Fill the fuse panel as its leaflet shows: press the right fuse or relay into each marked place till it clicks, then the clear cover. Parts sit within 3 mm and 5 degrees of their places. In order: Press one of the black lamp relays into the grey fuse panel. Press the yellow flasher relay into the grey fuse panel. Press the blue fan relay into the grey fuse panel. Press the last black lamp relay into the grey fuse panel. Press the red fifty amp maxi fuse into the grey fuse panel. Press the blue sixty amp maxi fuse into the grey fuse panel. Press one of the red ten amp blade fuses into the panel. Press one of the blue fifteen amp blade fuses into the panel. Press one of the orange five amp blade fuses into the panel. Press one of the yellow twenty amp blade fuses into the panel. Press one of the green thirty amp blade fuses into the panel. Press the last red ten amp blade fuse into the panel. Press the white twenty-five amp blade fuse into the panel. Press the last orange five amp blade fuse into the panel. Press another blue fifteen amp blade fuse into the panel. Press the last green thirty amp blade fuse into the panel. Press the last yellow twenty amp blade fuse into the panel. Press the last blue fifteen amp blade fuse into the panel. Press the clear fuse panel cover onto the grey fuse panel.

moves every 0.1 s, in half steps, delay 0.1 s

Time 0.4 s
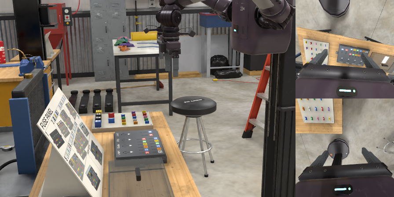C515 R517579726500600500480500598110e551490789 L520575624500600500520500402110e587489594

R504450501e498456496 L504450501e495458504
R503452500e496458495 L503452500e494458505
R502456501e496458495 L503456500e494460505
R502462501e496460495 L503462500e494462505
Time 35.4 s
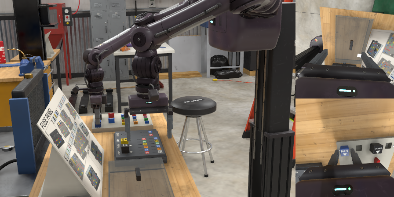C515 R439636653500600500490500599038e498533684 L497602514500600500401500490110e559499491

R506504502
hold
hold
R504498501500500500462
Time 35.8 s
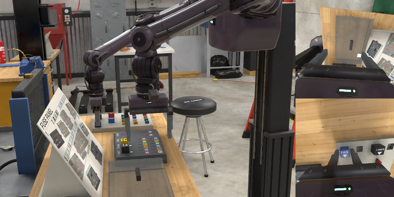C515 R439638653500600500490500599038e498533683 L497602514500600500401500490110e559499491

hold
hold
hold
hold
hold
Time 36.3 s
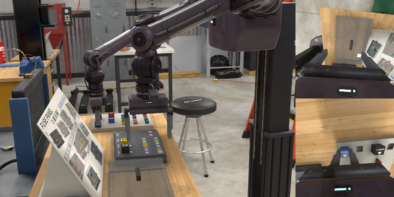C515 R439638653500600500490500599027e498533683 L497602514500600500401500490110e559499491

R503494502
R503482502
R504468498
R516466482e495482506
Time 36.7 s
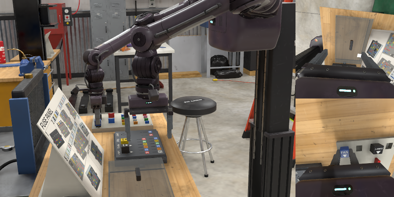C515 R439635653500600500490500599027e498533684 L497602514500600500401500490110e559499491

R528472464e496486502
R542482442e496498492
R549488427e498502483
R552490419
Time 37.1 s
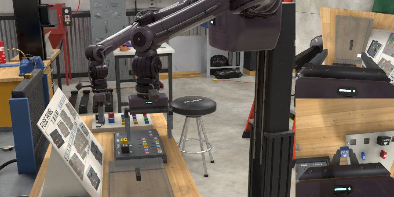C515 R446630643500600500490500599027e498530687 L497602515500600500401500490110e559499491

R555492419
R556494417
R555492419
R555492419
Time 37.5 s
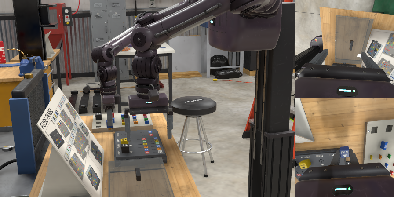C515 R457629624500600500490500599027e497532682 L497603514500600500401500490110e559499491

R554492420
R552496426
R545498436e499502449
R531504456e500502457
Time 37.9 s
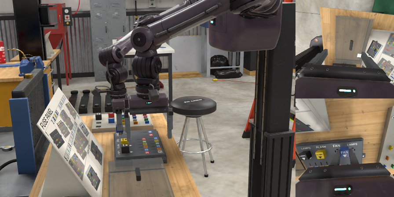C515 R468628607500600500490500599027e497535672 L497603514500600500401500490110e559499491

R518510473
R510508490
hold
hold
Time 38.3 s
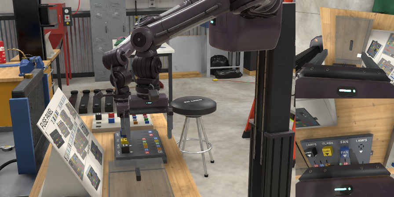C515 R472630601500600500490500599027e497536666 L497603514500600500401500490110e559499491

hold
hold
hold
R503504502
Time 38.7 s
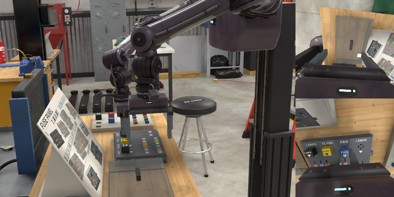C515 R472630601500600500490500599027e497536666 L497602514500600500401500490110e559499491

R503508502
R503512502
R502514504
R502514504
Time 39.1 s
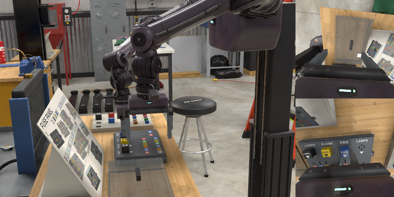C515 R472632601500600500490500599027e498536665 L497603514500600500401500490110e559499491

R503514502
R503518502
R503522502
R503520502
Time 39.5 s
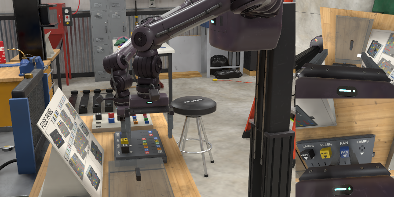C515 R472634601500600500490500599027e498537665 L497602514500600500401500490110e559499491

R503512502500500500500
R503504502
R503496502
R503494502
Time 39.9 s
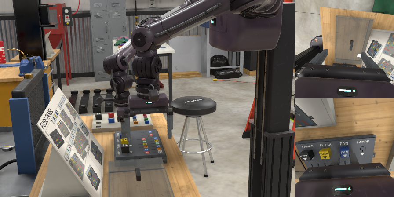C515 R472634601500600500490500599027e498538664 L497603514500600500401500490110e559499491

hold
hold
hold
R503494502500500500511
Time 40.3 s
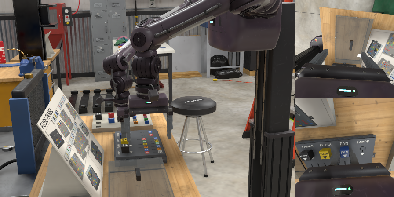C515 R472634601500600500490500599027e498538665 L497602514500600500401500490110e559499491

hold
hold
hold
R502496504
R502480504
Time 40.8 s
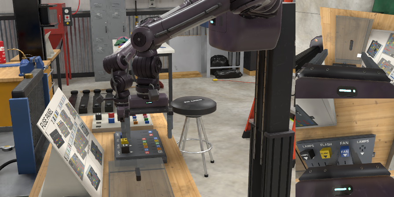C515 R472633601500600500490500599038e498537665 L497602514500600500401500490110e559499491

R503464500
R502462484
R505470464
R510482435
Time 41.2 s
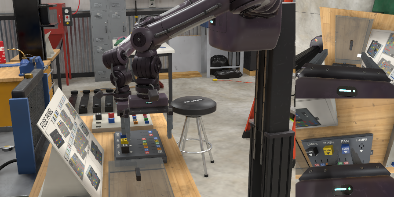C515 R472628599500600500490500599038e497535665 L497602514500600500401500490110e559499491

R511492410
R512496403
R511498410
R510500435
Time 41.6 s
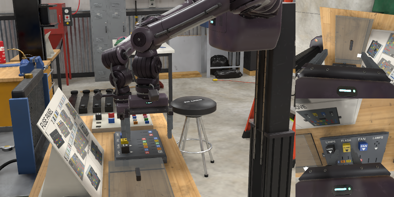C515 R473625581501600500490500599038e500534646 L497603514500600500401500490110e559499491

R507502462
R504502485
hold
hold
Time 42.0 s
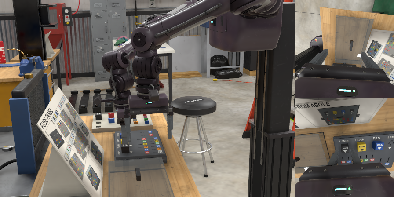C515 R474626570500600501490499599038e506533633 L497603514500600500401500490110e559499491

R502498504499500502462
hold
hold
R505496504
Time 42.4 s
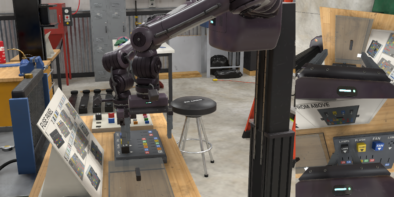C515 R474626570500600500490500599038e506533633 L497602514500600500401500490110e559499491

hold
hold
hold
hold
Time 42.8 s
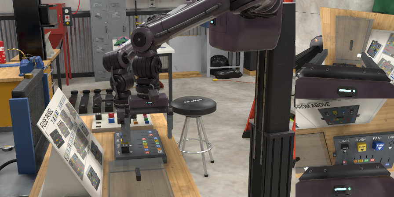C515 R474626570500600500490500599003e506533633 L497603514500600500401500490110e559499491

R505500504
R505508504
R502514504
R502514504
